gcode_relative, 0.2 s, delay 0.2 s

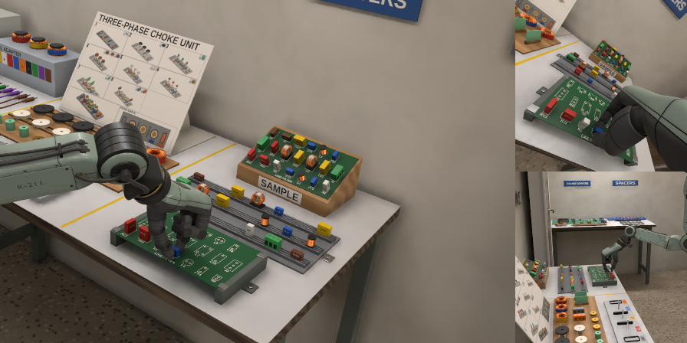R 505 27 49, 4 0 -100, 92 38 4, 1, tips 19 41 148, 22 69 150, 8 54 76, -13 52 68. Base. Camera 213 -753 628, 44 78 -45, 89 -43 12

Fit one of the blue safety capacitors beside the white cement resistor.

G91 G1 X5.0 Y1.0 Z12.1 A0.0 B0.0 C0.0 S15.0
M100 (thumb) 0.2 1.2 1.0
M100 (index) -0.5 -1.8 0.8
M100 (middle) 0.0 -0.3 4.7
M100 (ring) 0.1 -1.6 4.0
